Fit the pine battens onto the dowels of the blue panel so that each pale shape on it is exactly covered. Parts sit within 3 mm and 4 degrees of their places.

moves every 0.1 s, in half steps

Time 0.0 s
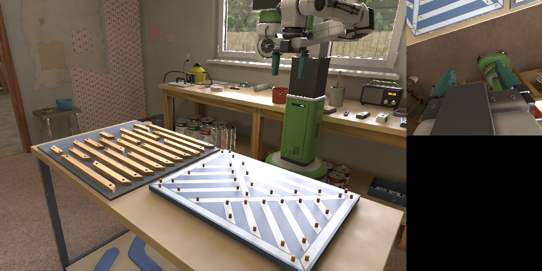C521 R576538503500600500431500572094e651491537

R500500500500500500460
R508498493500500500460
R522496480500500500460
R542492458
R560490441e513506514
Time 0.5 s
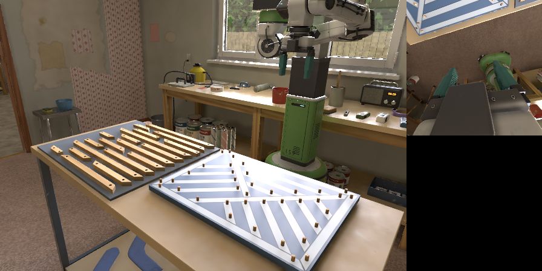C521 R582537497500600500431500572081e652492538

R574488426500500500460e512504513
R582486418500500500460e507502508
R578488423e503500504
R569490434e498498499
R553490449
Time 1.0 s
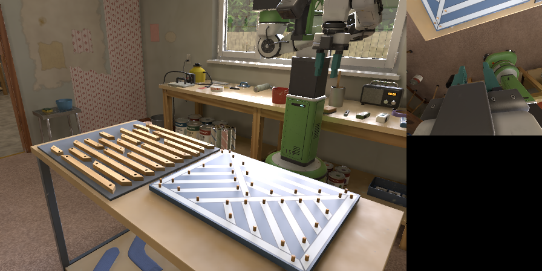C521 R602534478499600501431499572037e653493540

R537492463
R520496479
R509500491
R501500498
hold
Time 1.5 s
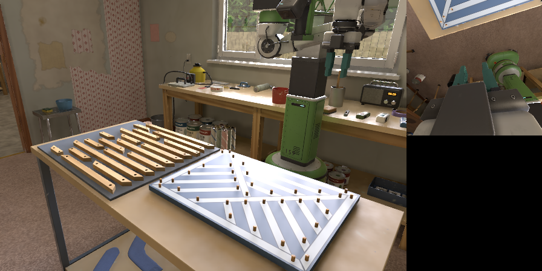C521 R606533474500600500431500572037e653493539

hold
hold
hold
R499498502
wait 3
E505509
E516529
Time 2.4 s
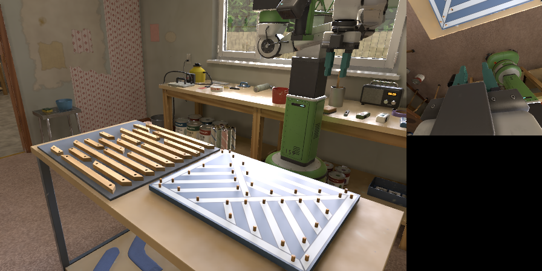C521 R606533474500600500431500572037e653493539

E528549
E531554
E522540
hold
hold
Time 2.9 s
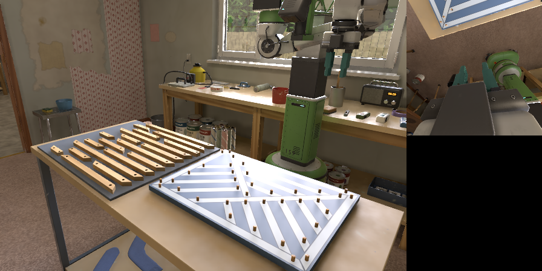C521 R606533474500600500431500572037e653493539

hold
hold
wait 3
B503500501
B509499501
B515498502
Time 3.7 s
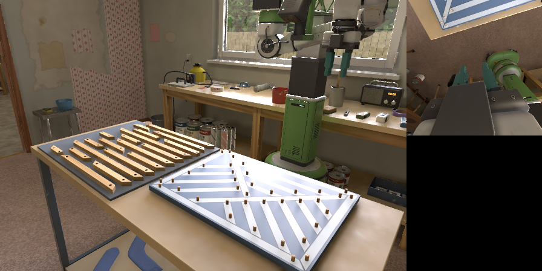C521 R605533473500600500431500572037e652493538

B520498503
B525498505
B530497505
B535496506
B538496506
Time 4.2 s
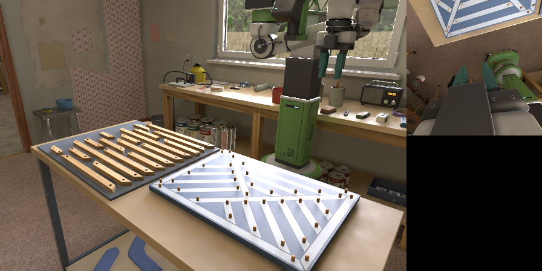C521 R596533463500600500430500571037e642493529

B540497507
B541497507
B542496507
B542495507
B541496507
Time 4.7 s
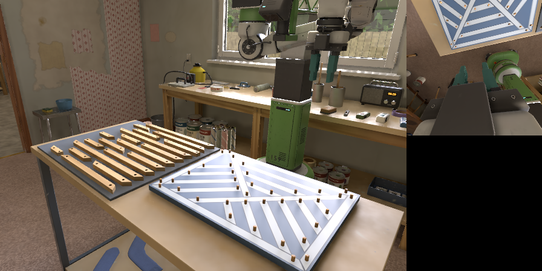C521 R583533447500600500428500569037e627493515

B538497506
B535497506
B532497505
B528497504
B522498504
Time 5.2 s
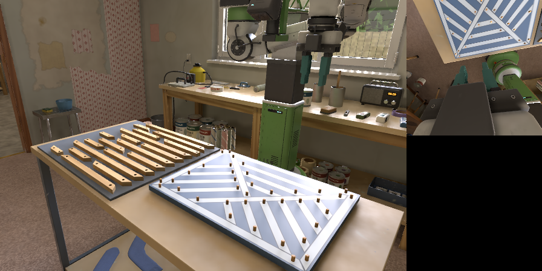C521 R573533434500600500426500568037e616493503

B516498503
B510499502
B505499501
hold
hold
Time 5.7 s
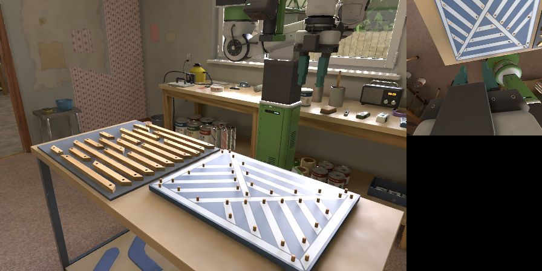C521 R570533431500600500426500567037e613493500

hold
hold
R500508500e500508500
R500522500e500522500
R500538500e500538500
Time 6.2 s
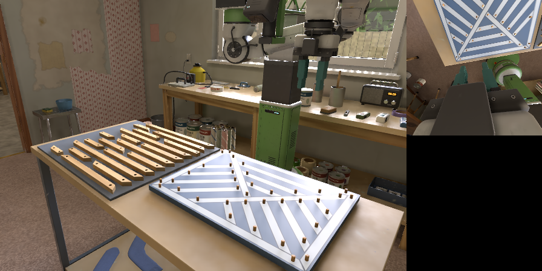C521 R570536431500600500426500567037e613495500

R500550500e500548500
R500554500e503552500
R499544502e502544501
R500540500e500540500
R500538500e500540500
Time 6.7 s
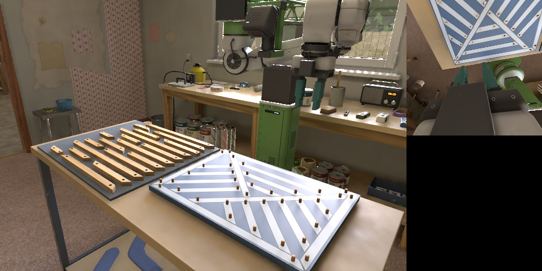C521 R570549431500600500426500567037e613507500

R500536500e500538500
R500532500e499534502
R500522500e497526500
hold
hold
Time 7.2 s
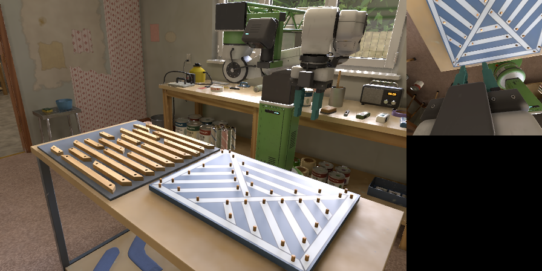C521 R570555431500600500426500567037e612514500

hold
hold
hold
Re499512494
Re502532491
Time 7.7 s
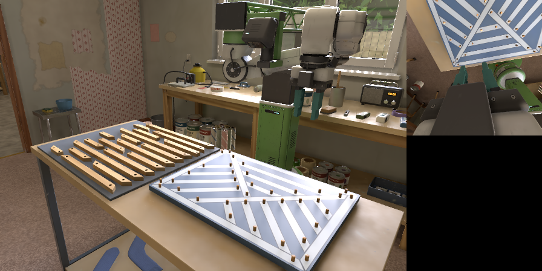C521 R570555431500600500426500567037e613515500

Re501550486
Re498550483
Re497550485
hold
Re496516492
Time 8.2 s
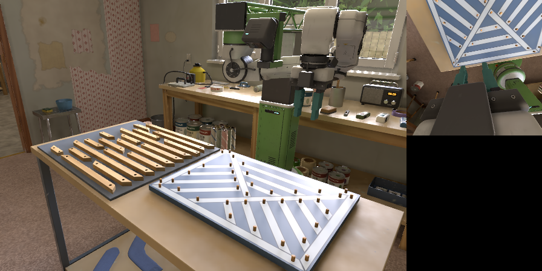C521 R570555431500600500426500567037e612526496

hold
hold
hold
R486510504500504500500e502494504
R467524509500508500500e500500500
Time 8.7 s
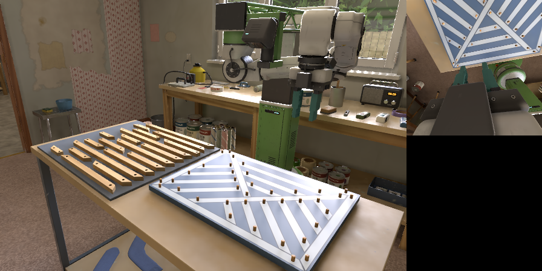C521 R568556432500600500427500569037e612527495

R443540513500512500500
R423552515500518500500
R408566521500526500500
R400570525500532500500
R396572524500538500500
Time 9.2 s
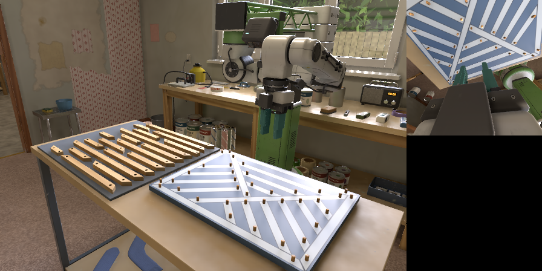C521 R546572437500600500444500583037e607536489

R396572524500540500500
R397572522502542501500
R397570522502544501500
R394570523499546502500
R393566524499546502500e437524457
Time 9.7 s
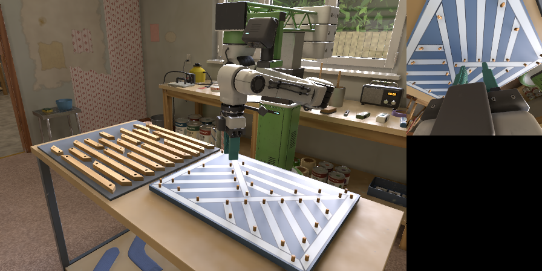C521 R519591443500600500481500598037e594548478

R390556525500548500500e430508454
R386540527500548500500e418506452
R381522527499546502500e410504453
R378510527499546502500e398494454
R375504528500546500500e393484458
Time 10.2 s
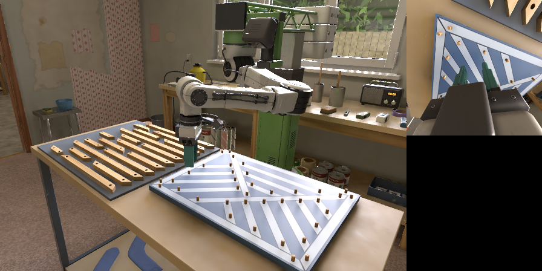C521 R487599450500600500524500597037e571549465

R375502528500544500500e385484464
R375502528500540500500e383490473
R377504529500538503500e381494482
R377504529500536503500
R381502527499532502500
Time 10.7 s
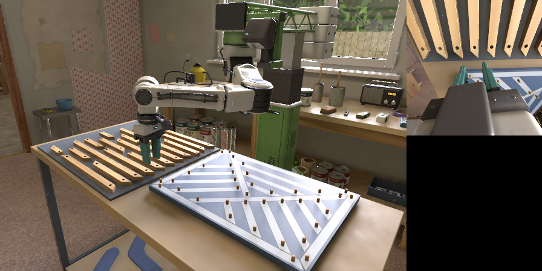C521 R455600457500600501557499582037e540546459

R396502524499524502500
R415502519500518500500
R439502512500512500500
R457502509499508502500
R479500504
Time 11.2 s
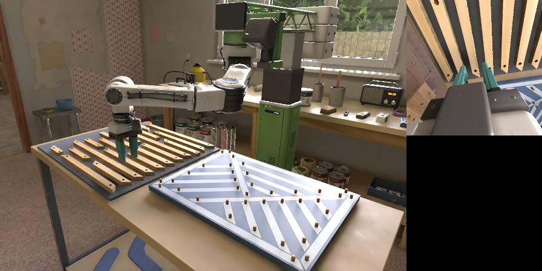C521 R437601461500600500567500574037e519546461

hold
hold
hold
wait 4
R487502513e487496503
R469504529e468498508
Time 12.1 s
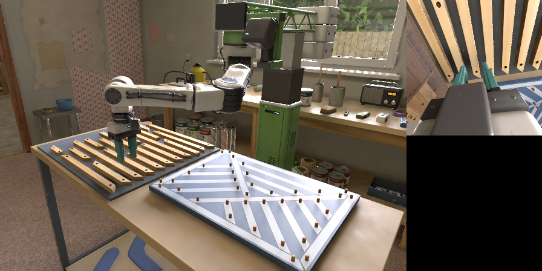C521 R435601462500600500567500574037e518546461

R448506548e445500515
R433510561e430500520
R424510569
R420510571
R418510573
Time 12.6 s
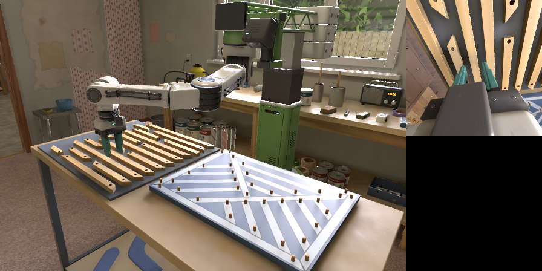C521 R418603477500600500567500574037e500546467

R422518571
R438532558e435512540
R453546542e456516532
R475548521
R491540508
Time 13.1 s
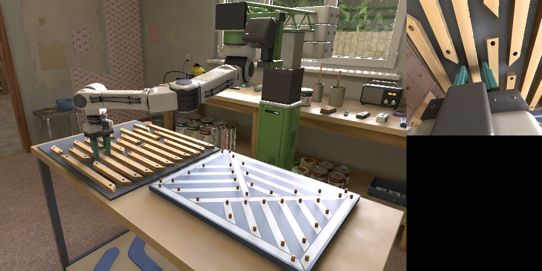C521 R403612491500600500567500574037e485550476

R500522500
hold
hold
R501498498500500500463
hold
hold
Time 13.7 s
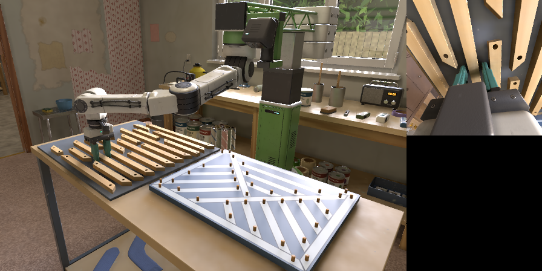C521 R403615491500600500567500574036e485552477

hold
hold
hold
hold
hold
R502478501
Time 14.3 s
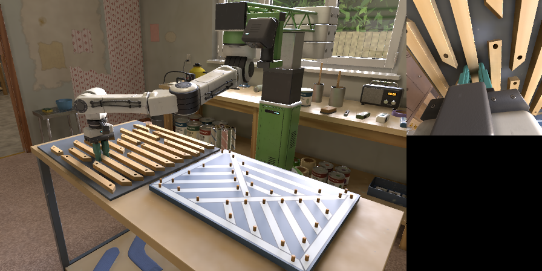C521 R403615491500600500567500574021e485552477

R504456498500498500500
R518434484500488500500
R540428466500476500500
R569446440500456500500e573474454
R590476421500436500500e591490450
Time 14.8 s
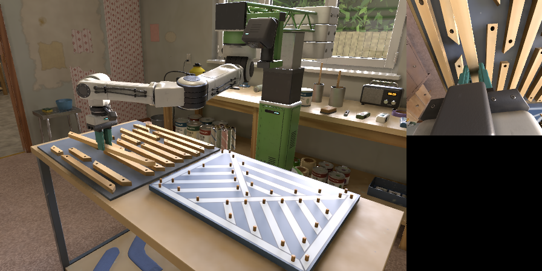C521 R411601484499600500552501585021e493546470

R601494412501420498500e604502453
R602498415501412498500e605508462
R599500415501408498500e601512471
R595498417500404500500e596506477
R592500420500402500500
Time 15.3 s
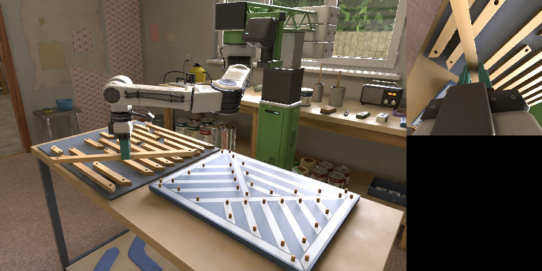C521 R437600461499600500475500597021e520547461

R590500421500402500500
R587498424501402498500
R587498424501402498500e574502498
R589500425500404500500e570498500
R590500423498404499500
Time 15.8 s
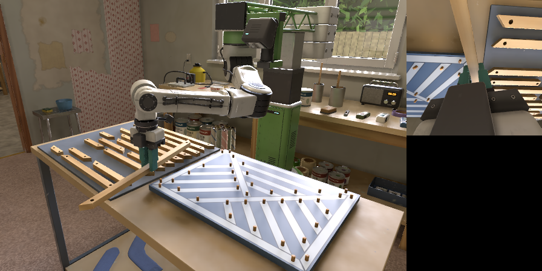C521 R459600442500600500412500548021e541549459

R591500422500402500500
R595498417500402500500
R597498414500406500500e555498508
R600500414498412499500e546492506
R601500412498422499500e541492507
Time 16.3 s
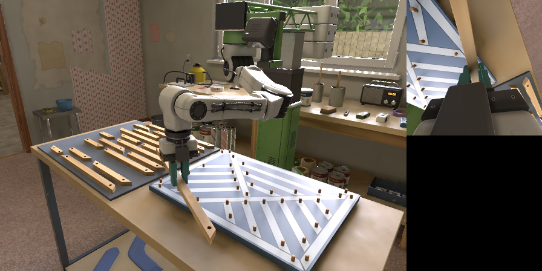C521 R486601418500600500410500456021e556550461

R597502414500434500500e529496505
R586508425500454500500e522494505
R570516441498474499500
R543524463498490499500
R521528481
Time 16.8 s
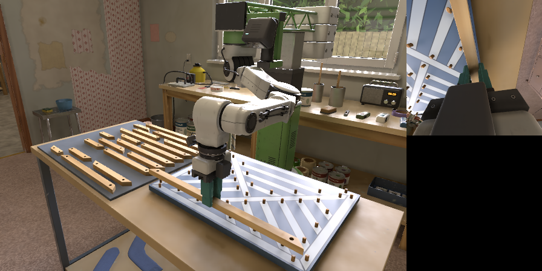C521 R506603401500600500433500426021e561550462

R507518495
hold
R499500502
R500500500
hold
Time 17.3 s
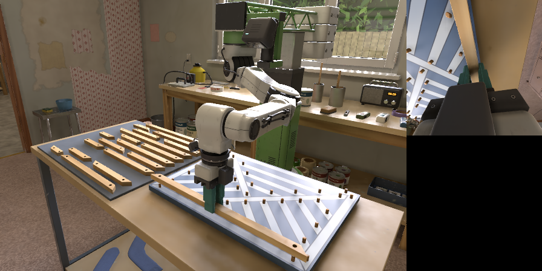C521 R508607400500600500433500426021e561551463

R500500500500498500500
R500504500
R500508500
R500508500
R499510502
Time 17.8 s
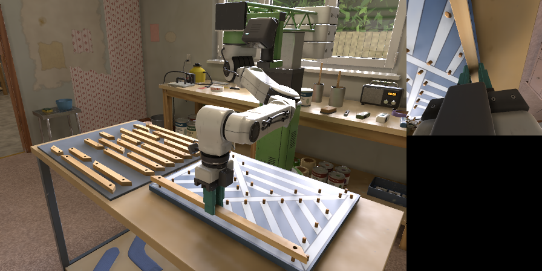C521 R508608400500600500433500425021e561552463

R500512500
R500514500
R500514500
R500512500
R500510500
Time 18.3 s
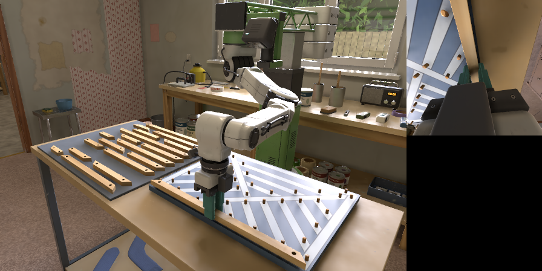C521 R507612400500600500433500425021e561554463

hold
hold
R500504500500500500510
hold
hold
hold
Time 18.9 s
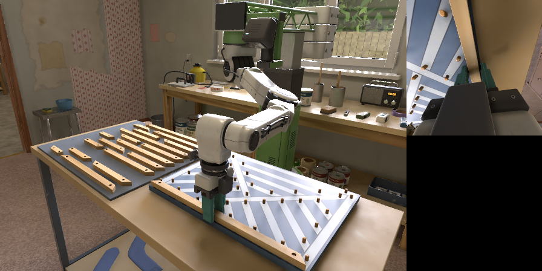C521 R507613400500600500433500425032e561555463

R499498502
hold
hold
hold
R500480500
R499460504500502500500
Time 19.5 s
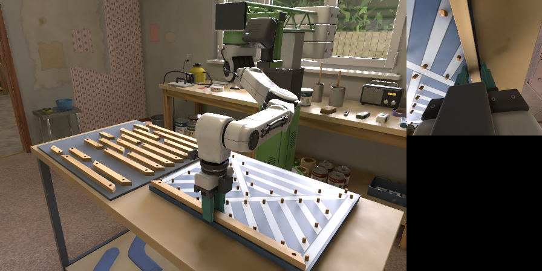C521 R507613400500600500433500425032e561554463

R490444525500518500500
R480442553500538500500e530472504
R469458583500562500500
R462482605500580500500
R459498608500590500500
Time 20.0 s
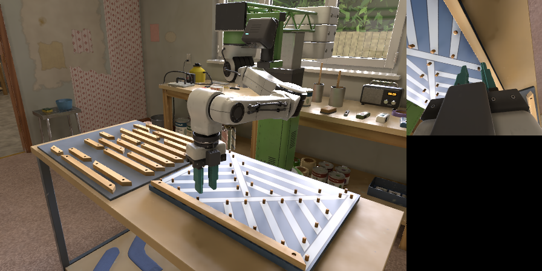C521 R501600416500600499409500459032e568551464

R463500601501594498500e515506507
R465500595503594500500e507500503
R466500590503594500500e504496501
R468502587503596500500
R468500585502596501500
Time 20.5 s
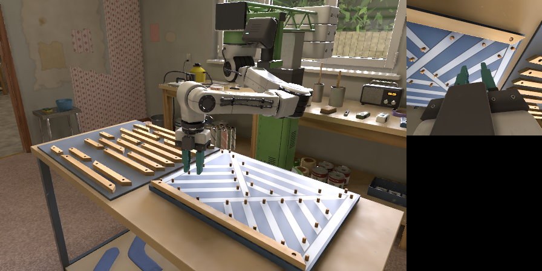C521 R492601440500600500409500542032e570551465

R469498583502594501500
R469500583500592500500e487496494
R468500585500594500500e476490491
R468498585500594500500e475490490
R465500588501594498500e466496488
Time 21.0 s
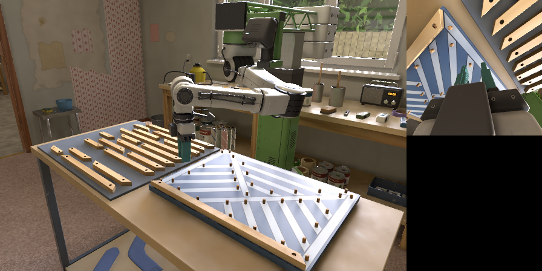C521 R484600460500600499465500594032e566550464

R464500592501592498500e460494486
R462500598500592500500
R463498601500588500500
R465498595502574501500
R470500581502558501500
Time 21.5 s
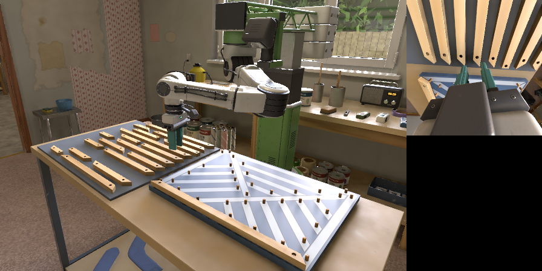C521 R474600488500600500550500586032e552550460

R480500561500538500500
R485498541500524500500
R491498521
hold
hold
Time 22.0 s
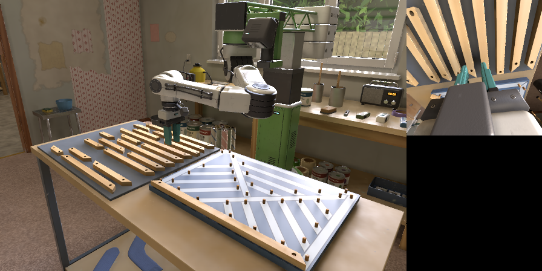C521 R471600497500600500567501574032e544550459

hold
R487502516500500500505
R472504534e453498498
R454508558e420498500
R441508573
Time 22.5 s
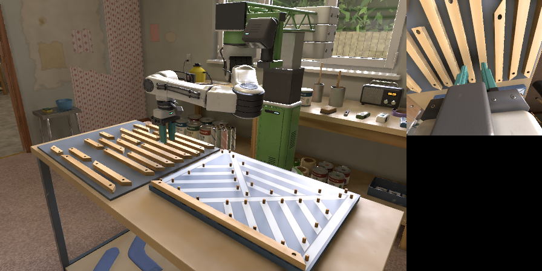C521 R463602506500600500567500574036e534550459

R432510584
R431512586
R431514589
R432516584e393512537
R444530570e413514538
